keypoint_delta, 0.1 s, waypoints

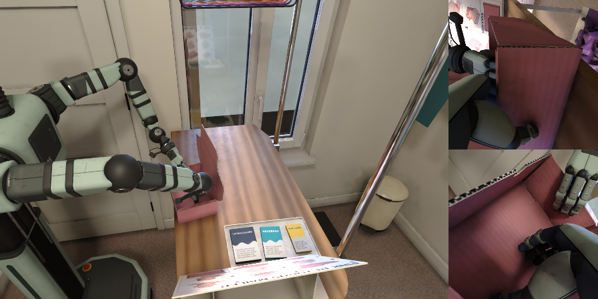R -105 784 693, 3 100 -4, -34 5 94, 57, tips 12 5 104, 18 74 105, 3 75 105, -10 75 102. L -155 762 840, 59 80 8, -29 12 95, 5, tips 7 -30 103, 18 -48 104, 3 -48 104, -11 -49 102. Base. Camera 1661, 1 60 80, 100 -1 0

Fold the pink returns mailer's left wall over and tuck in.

R499511499499497490495501498t500500500i500500500m502500502r500500500 L500513503501501492497502501t502490497i500502499m500503499r500505498 B500500499
